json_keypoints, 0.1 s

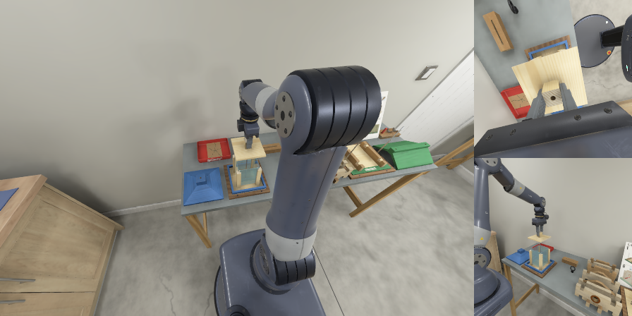R 478 -8 285, 0 0 -100, -100 2 0, 30. Base. Head -12 50. Camera 16 138 756, 63 -13 -77, -21 -98 0
{"arm": {"points": [477.6, -7.7, 404.6, 502.4, -8.2, 284.6, 452.7, -7.3, 284.6]}, "base": [0.0, 0.0, 0.000], "head": [-0.209, 0.873]}

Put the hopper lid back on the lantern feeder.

{"arm": {"points": [477.9, -8.3, 395.2, 487.9, -8.5, 275.2, 467.9, -8.1, 275.2]}, "base": [0.0, 0.0, -0.001], "head": [-0.210, 0.871]}
